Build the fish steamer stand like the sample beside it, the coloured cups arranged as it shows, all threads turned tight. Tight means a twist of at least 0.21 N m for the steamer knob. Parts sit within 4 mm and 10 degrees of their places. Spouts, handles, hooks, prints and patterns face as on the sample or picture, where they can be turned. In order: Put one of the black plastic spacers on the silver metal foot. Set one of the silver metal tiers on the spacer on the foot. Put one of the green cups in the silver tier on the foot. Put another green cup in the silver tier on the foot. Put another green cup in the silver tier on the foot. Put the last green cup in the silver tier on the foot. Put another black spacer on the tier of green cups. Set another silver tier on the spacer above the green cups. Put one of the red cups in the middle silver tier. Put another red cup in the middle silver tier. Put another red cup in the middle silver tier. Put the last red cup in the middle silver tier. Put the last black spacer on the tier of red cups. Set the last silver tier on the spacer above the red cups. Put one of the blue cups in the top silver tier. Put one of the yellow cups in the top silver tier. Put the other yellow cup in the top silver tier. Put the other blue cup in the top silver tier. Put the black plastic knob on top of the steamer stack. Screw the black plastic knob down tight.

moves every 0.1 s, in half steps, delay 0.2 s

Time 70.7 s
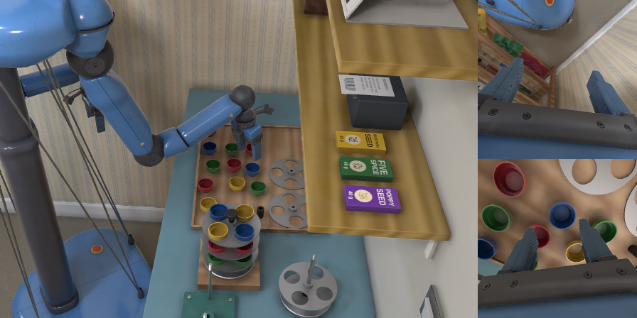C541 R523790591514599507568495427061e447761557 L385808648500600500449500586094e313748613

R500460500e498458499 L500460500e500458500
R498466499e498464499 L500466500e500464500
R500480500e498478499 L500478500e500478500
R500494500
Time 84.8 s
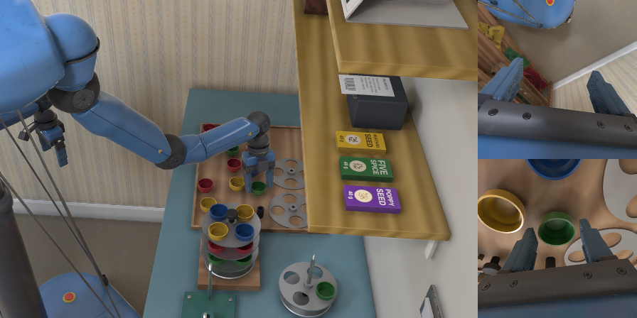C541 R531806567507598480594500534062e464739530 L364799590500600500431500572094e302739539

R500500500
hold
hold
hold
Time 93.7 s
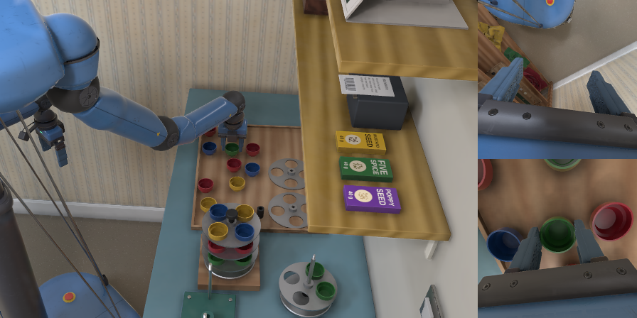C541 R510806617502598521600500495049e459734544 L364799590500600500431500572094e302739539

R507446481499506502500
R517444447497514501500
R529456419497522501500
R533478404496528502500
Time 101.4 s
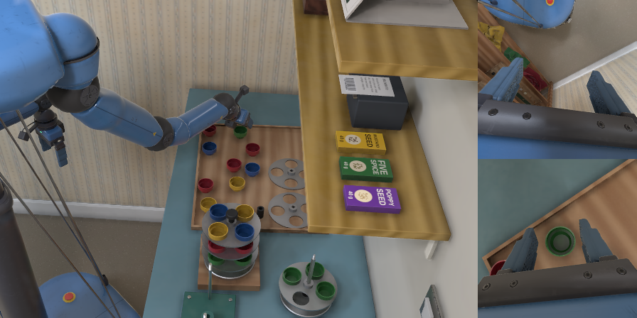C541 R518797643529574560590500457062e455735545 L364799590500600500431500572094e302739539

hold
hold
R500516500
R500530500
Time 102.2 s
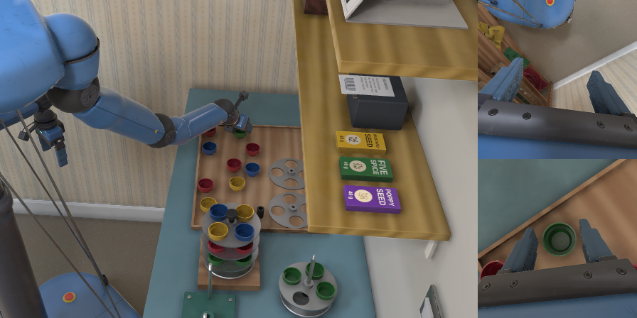C541 R518803643529574560590500457062e456733546 L364799590500600500431500572094e302739539

R499500497
R499500497500500500481
hold
hold
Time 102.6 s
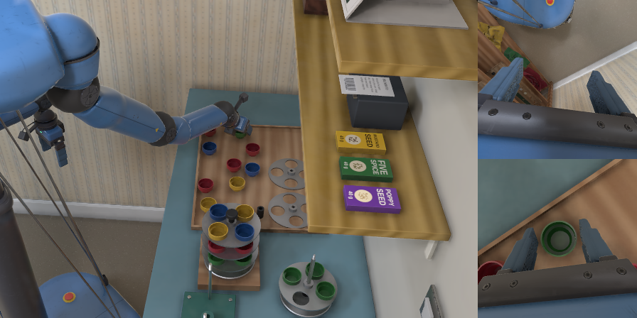C541 R518804643529574560590500457062e457733547 L364799590500600500431500572094e302739539

hold
hold
R500500500
R500496500500500500492
R500476500
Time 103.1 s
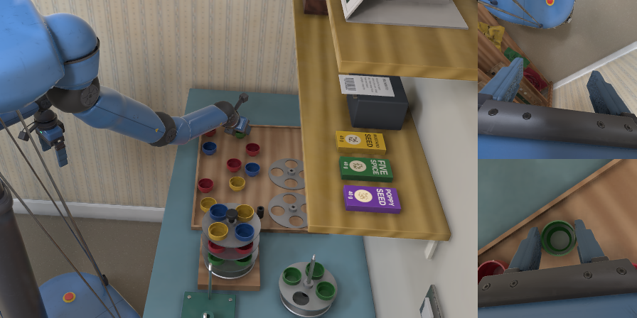C541 R518804643529574560590500457050e457733547 L364799590500600500431500572094e302739539

R501452494
R508436467
R514436436
R518448413
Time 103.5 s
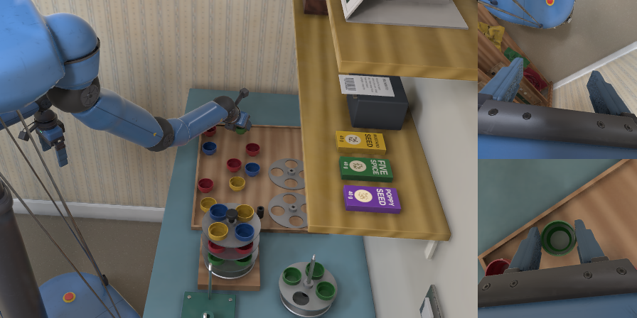C541 R518797642529574560590500457049e455735545 L364799590500600500431500572094e302739539

R522464399
R524474396
R524478396
R524478396
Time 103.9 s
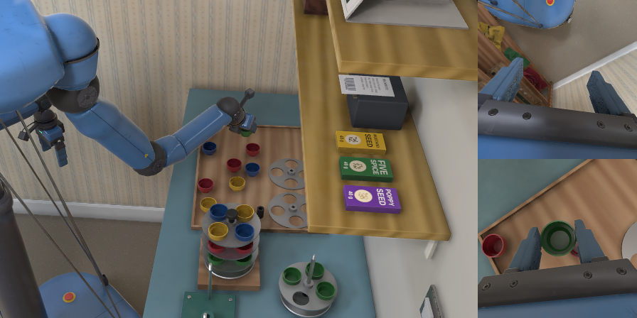C541 R522787622529574561590500457049e451745530 L364799590500600500431500572094e302739539

R522478395
R522476395
R524476396
R524478396499500502500
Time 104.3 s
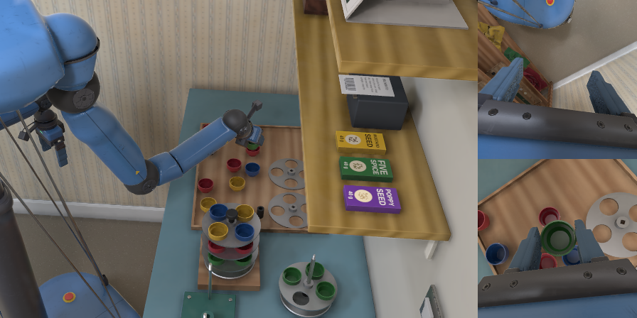C541 R527782599529574561590500457049e447751518 L364799590500600500431500572094e302739539

R524480396
R524480396
R523480393
R523480393
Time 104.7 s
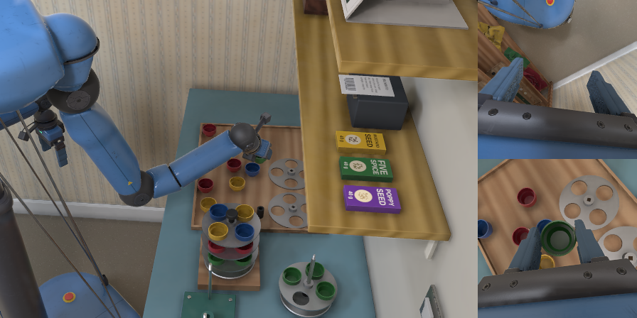C541 R532776575529574560590500457049e445753509 L364799590500600500431500572094e302739539

R523482393
R523484393
R522486395
R520486394
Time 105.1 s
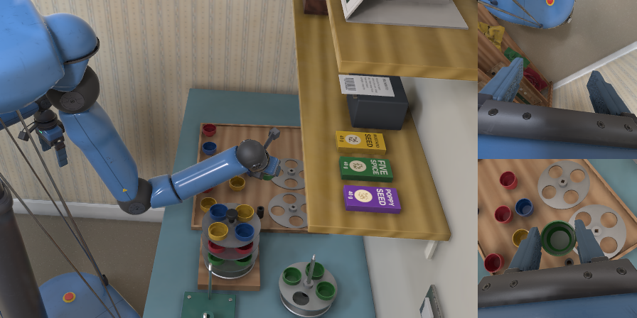C541 R537772552529574560590500457049e446754502 L364799590500600500431500572094e302739539

R520486394
R520488394
R521490392
R521490392
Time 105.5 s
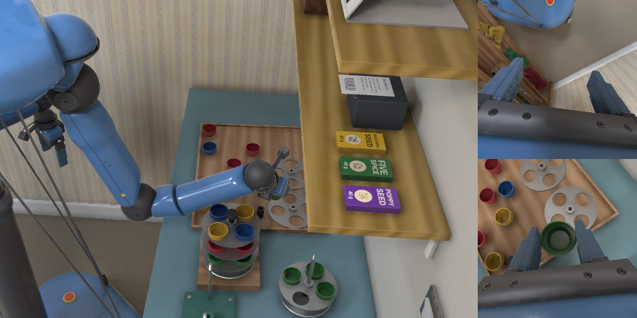C541 R541769528529574560590500457049e449753496 L364799590500600500431500572094e302739539

R519490393
R519490393
R518490394
R519490393
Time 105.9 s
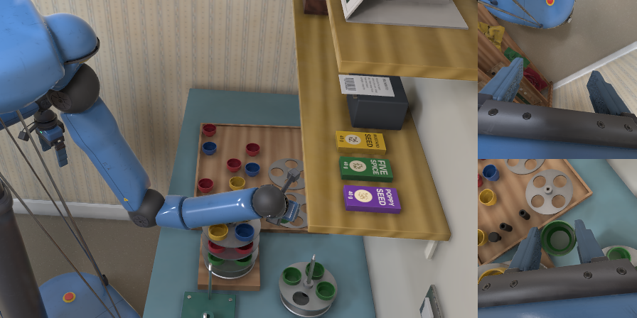C541 R546767504529574561590500457049e455750488 L364799590500600500431500572094e302739539

R520492394500500500500
R520498394
R520510398
R520540414
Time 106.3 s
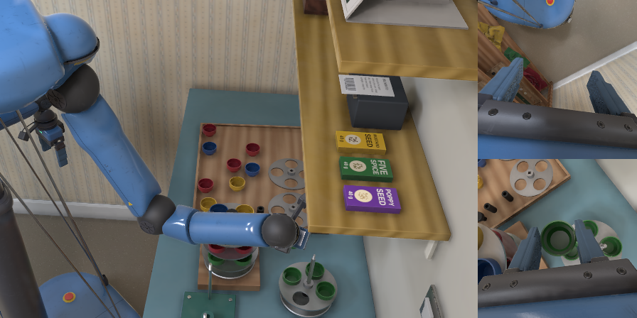C541 R550765480529574561591500458049e463745478 L364799590500600500431500572094e302739539

R519570435
R515590462
R514596485
R509580496
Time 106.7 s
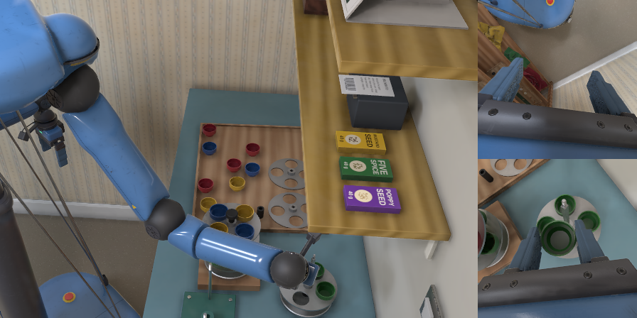C541 R555776463528574561591500458049e469738468 L364799590501600500431500572094e302739539

R505554499
R503526499
R500508500
hold
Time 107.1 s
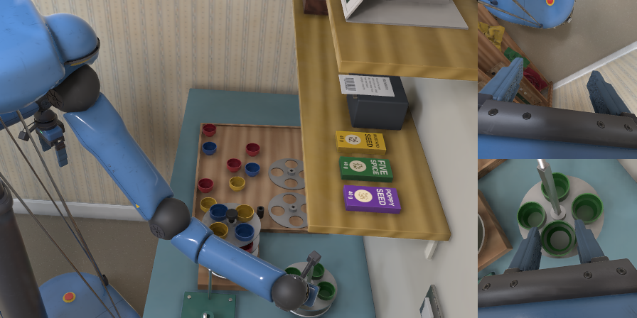C541 R556792461529574561590500457049e472735466 L364799590500600500431500572094e302739539

hold
R501510503
R501520503
R500524500
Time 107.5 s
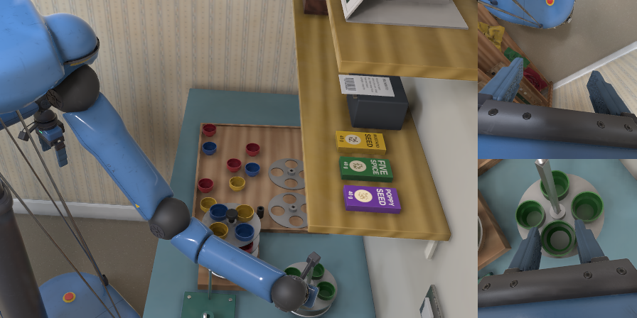C541 R556792461529574560590500457049e472735466 L364799590500600500431500572094e302739539

R500520500500500500510
R500512500
hold
hold
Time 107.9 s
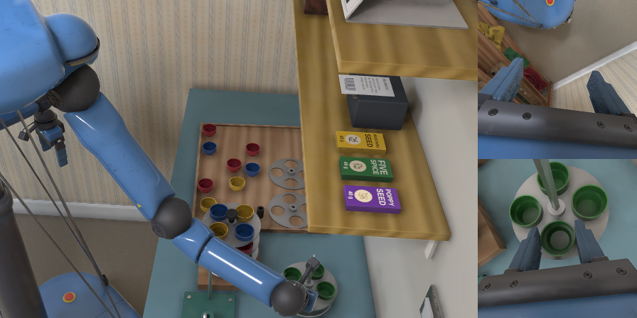C541 R556797462529574561590500457049e473733465 L364799590500600500431500572094e302739539

R500494500
R504476505
R508456514498504503500
R520446542494510506500
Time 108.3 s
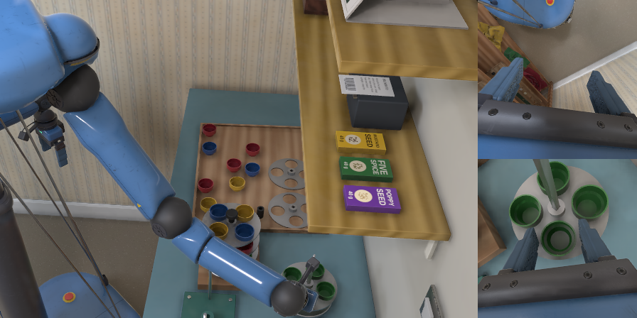C541 R557796462529574560590500457059e473733465 L364799590500600500431500572094e302739539

R531446569490514508500
R536448581487518511500
R535452587487520511500
R526460594489520510500
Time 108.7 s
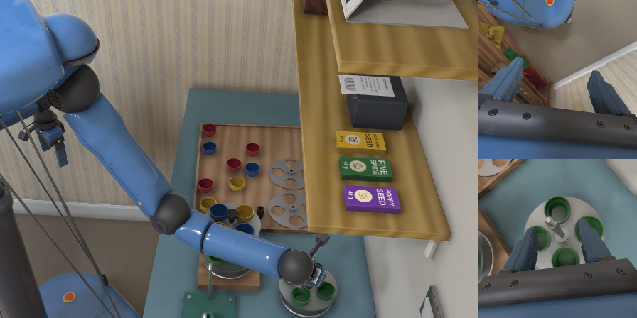C541 R562785472529579554586502450059e472737472 L364799590500600500431500572094e302739539

R512472598490522508500
R492490597491524504500
R473508598494522503472
R459522594495520501500
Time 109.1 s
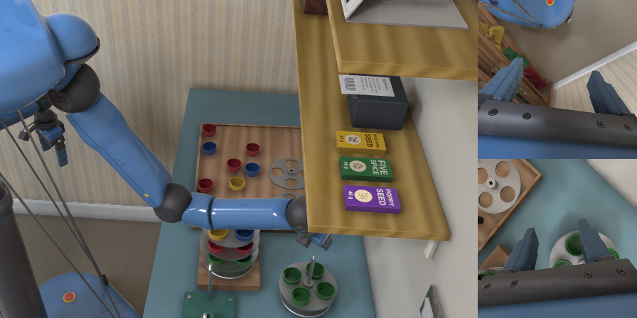C541 R566777494532586541577503436059e472740484 L364799590500600500431500572094e302739539

R449530588496518500500
R444536583498514499500
R443538582500512500500
R439540580500512500500
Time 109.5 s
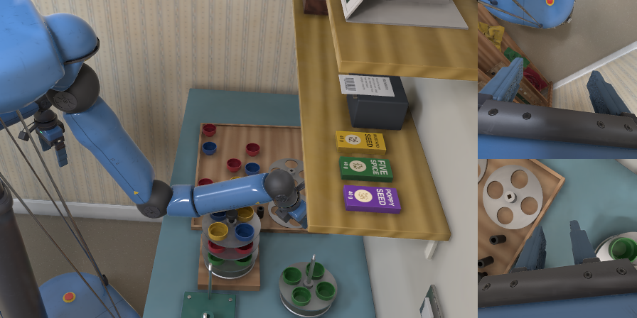C541 R556783514536587532566500425032e459749495 L364799590500600500431500572094e302739539

R438540578501510498500
R438538575501508498500
R438536570501506498500
R452530555501504498500
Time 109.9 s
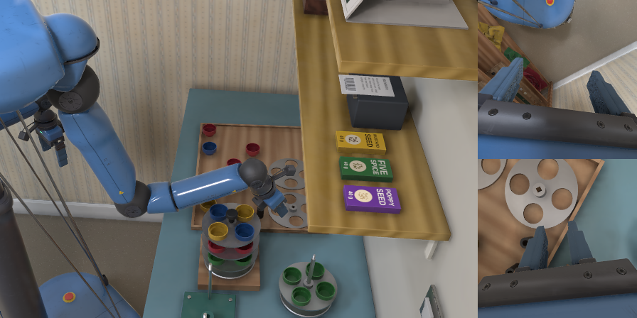C541 R543791532540587529560500420031e444754500 L364799590500600500431500572094e302739539

R469520537502504501500
R484510519502502501500
R495504504
hold
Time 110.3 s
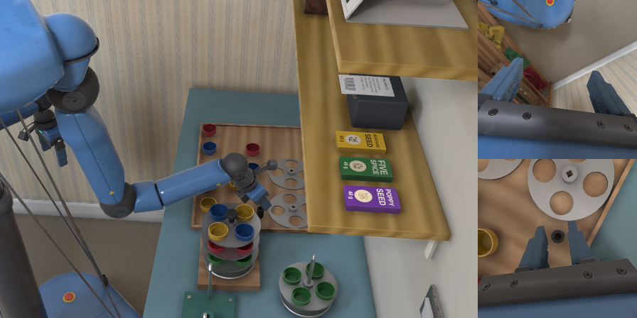C541 R533797543541587528557500418031e435756501 L364799590500600500431500572094e302739539

R500500500
R500502500
R500514500
R498526499
R498530499
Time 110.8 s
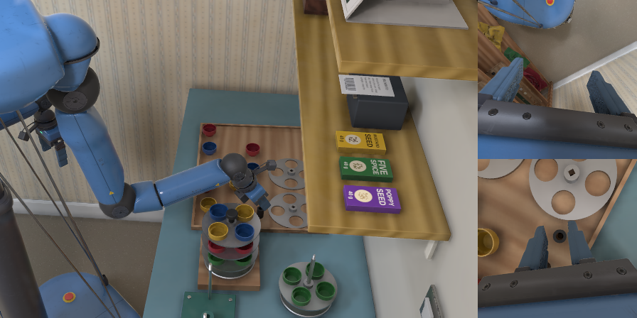C541 R533797543541587528557500418031e434756501 L364799590500600500431500572094e302739539

R500528500
hold
R500504500
hold
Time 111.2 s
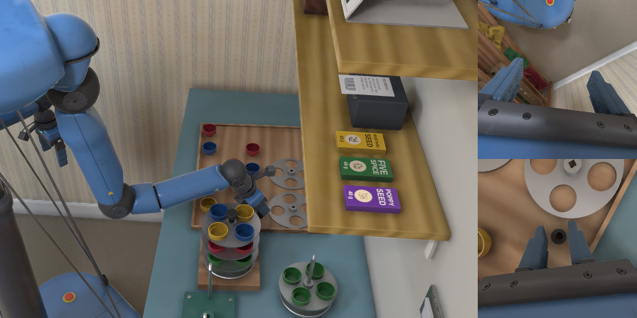C541 R533803543541587528557500418031e433756501 L364799590500600500431500572094e302739539

R500500500500500500483
hold
hold
hold
hold
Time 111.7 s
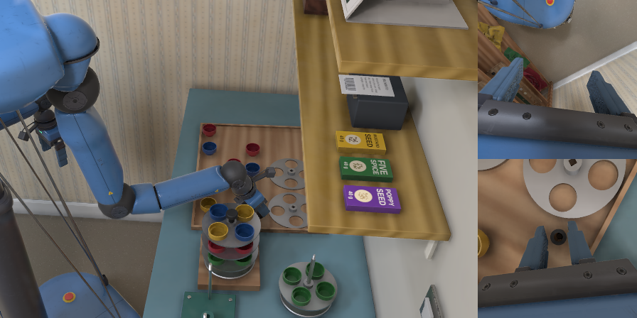C541 R533804543541587528557500418025e433756501 L364799590500600500431500572094e302739539

hold
R500486500500500500494
R498464499
R500440496
R504418493
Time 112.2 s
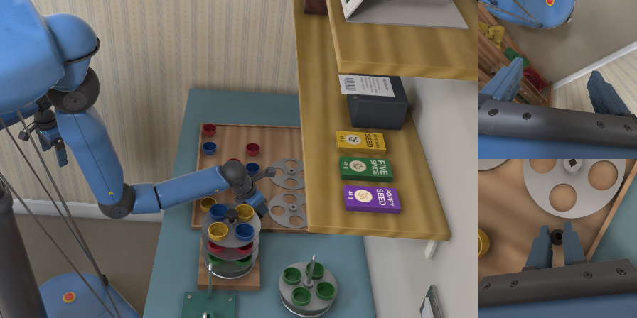C541 R533803543541587528557500418020e433756501 L364799590500600500431500572094e302739539

R509406480
R515410462
R524424442
R532442426
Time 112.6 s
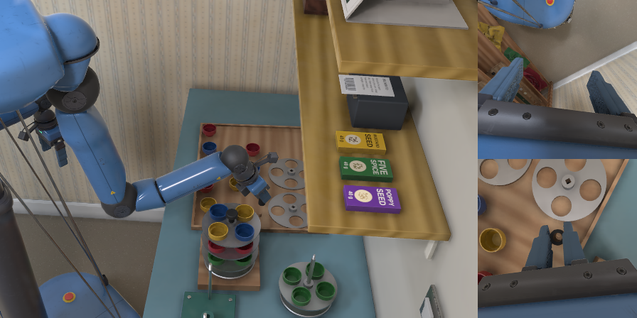C541 R534786540541586528557500418020e436756501 L364799590500600500431500572094e302739539

R536456415
R537464408
R537468408
R536468410
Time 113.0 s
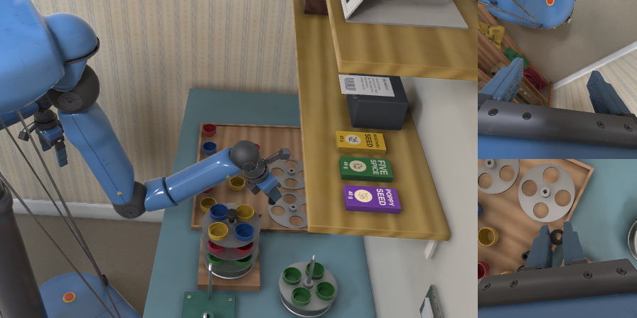C541 R540772525541586529557500418020e444754499 L364799590500600500431500572094e302739539

R536466410
R536468410
R537470408
R538474407
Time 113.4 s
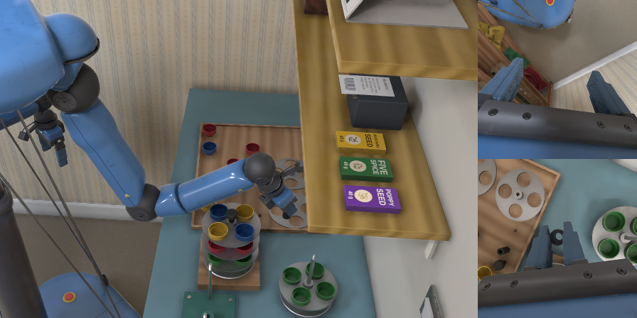C541 R549765505541587529557500418020e454751494 L364799590500600500431500572094e302739539

R538482407
R536492410
R531500423
R521504445
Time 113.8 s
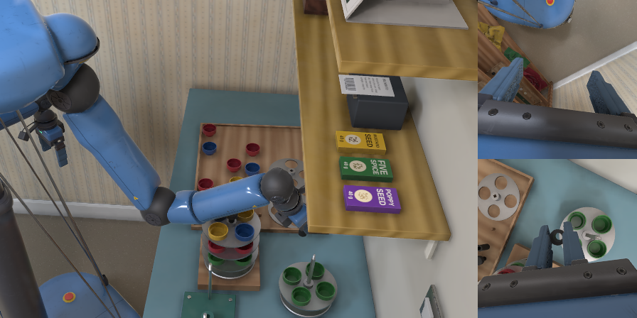C541 R557760484541587529557500418020e464745485 L364799590500600500431500572094e302739539

R512504468
R504502489
hold
hold
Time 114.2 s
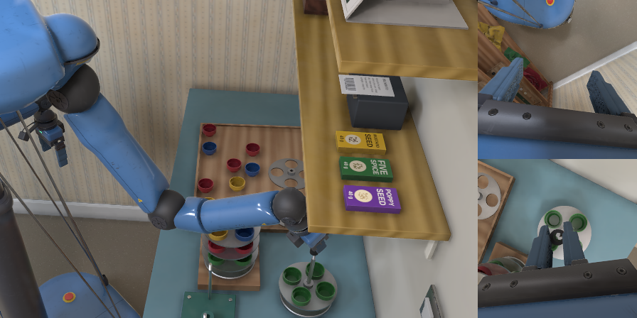C541 R562761471541587529557500418020e469741479 L364799590500600500431500572094e302739539

R500500500
hold
R501502498
R502504501
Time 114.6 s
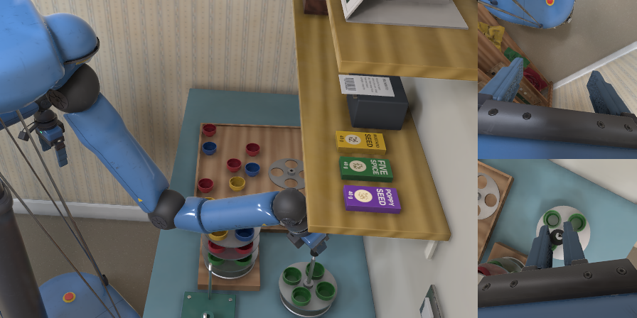C541 R562761471541587528557500418020e469741479 L364799590500600500431500572094e302739539

R502508501
R500510500
R500510500
R500512500
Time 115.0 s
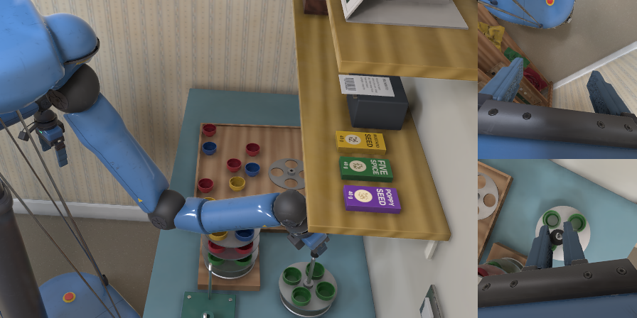C541 R563762471541587528557500418020e469741479 L364799590500600500431500572094e302739539

R497512501
R497510501
R500510500
R500510500
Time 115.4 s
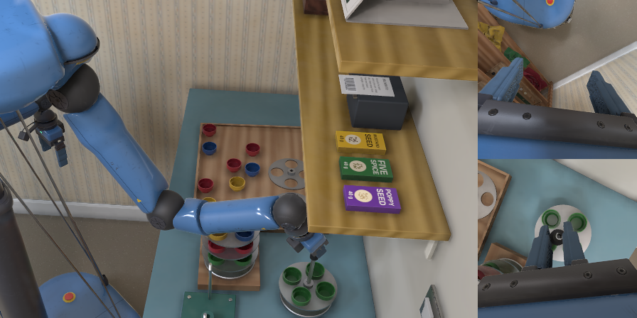C541 R563765471541587528557500418020e468742479 L364799590500600500431500572094e302739539

R500510500
R500510500
hold
hold
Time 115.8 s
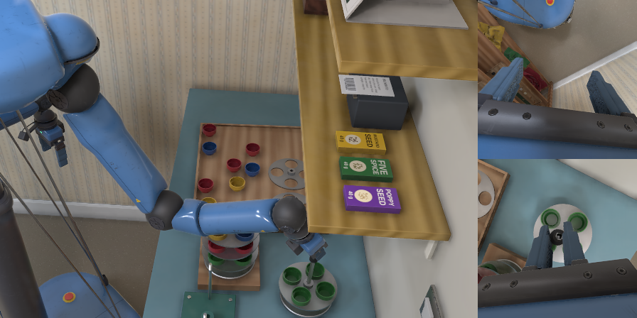C541 R563767471541587528557500418020e468742479 L364799590500600500431500572094e302739539

hold
hold
R500522500
R500546500
R500562500
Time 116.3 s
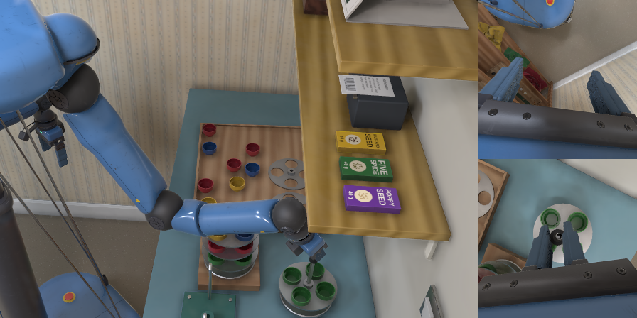C541 R563768471541587528557500418020e467742480 L364799590500600500431500572094e302739539

R500568500
R500568500
R500558500
R498542499
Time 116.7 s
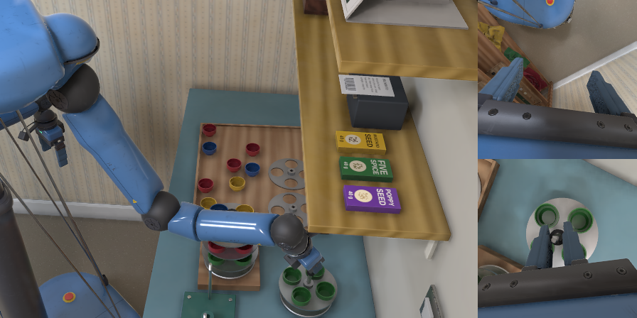C541 R563782471541587529557500418020e465744480 L364799590500600500431500572094e302739539

R498526499500500500510
R500514500
hold
hold
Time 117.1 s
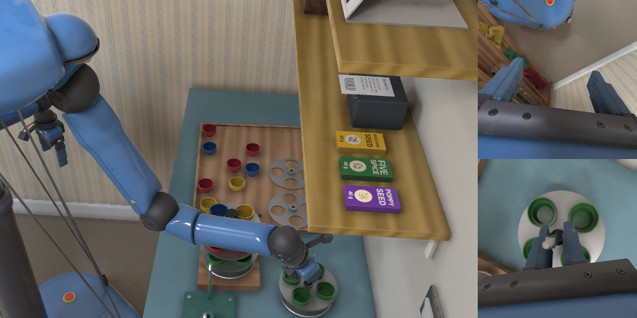C541 R563791471541587529557500418020e464745481 L364799590500600500431500572094e302739539

hold
hold
R500494500
R500474500
R500450500
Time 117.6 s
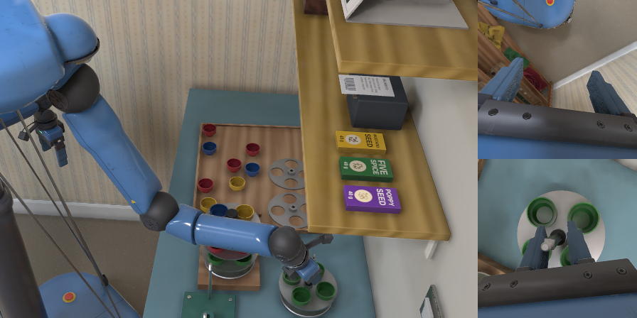C541 R563791471541587528557500418030e464745481 L364799590500600500431500572094e302739539

R499422502
R498402503
R500394512
R500404528500498500500
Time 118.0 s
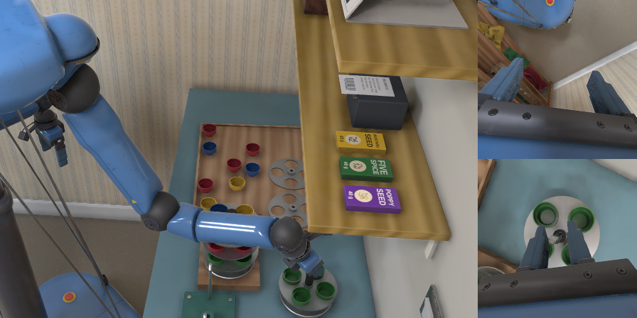C541 R563780471541587528557500418030e465744481 L364799590500600500431500572094e302739539

R498448559500496500500
R498492587501494503507
R499520601501494503500
R500530604500494500500
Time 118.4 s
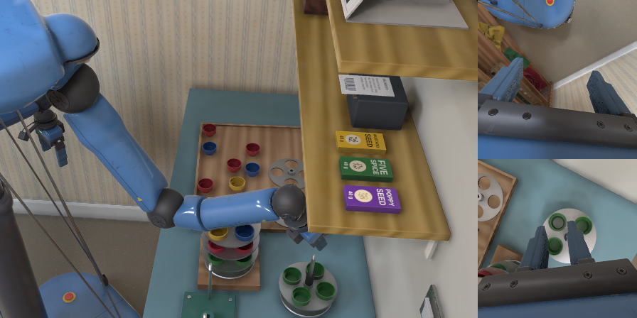C541 R562762478541586529558499418030e468742482 L364799590500600500431500572094e302739539

R497534605500494500500
R498532603500494500500
R499534601501494498500
R499534601501494498500
